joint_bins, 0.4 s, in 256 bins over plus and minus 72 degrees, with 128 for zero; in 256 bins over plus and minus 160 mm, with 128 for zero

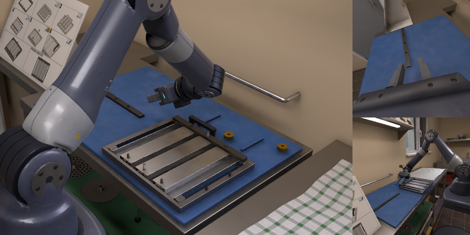R joints -3 48 85 66 66 53, 537 210 95, 0 83 -55, 100 0 0, 36. Torso joints 522. Base. Camera -200 -623 694, 60 61 -51, 73 -68 5

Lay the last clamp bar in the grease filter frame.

106 129 126 139 112 135 83 128 128 128 128
